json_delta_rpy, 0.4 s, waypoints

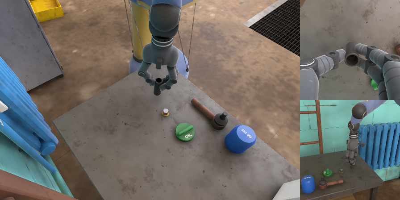R 529 -573 856, 0 1 -100, 76 65 1, 16, tips 0 -19 176, 15 18 177, -15 20 178. Camera 822 -893 1388, -39 39 -83, 66 75 4

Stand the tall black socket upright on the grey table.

{"arm": {"position": {"x": -17.0, "y": -27.7, "z": -27.4}, "rotation": {"roll": -0.3, "pitch": 0.3, "yaw": -0.1}, "grip": 0.01, "thumb": {"thumb_x": 0.0, "thumb_y": 9.6, "thumb_z": -3.4}, "index": {"index_x": 0.0, "index_y": -7.8, "index_z": -2.5}, "middle": {"middle_x": 0.0, "middle_y": -7.6, "middle_z": -2.2}}}
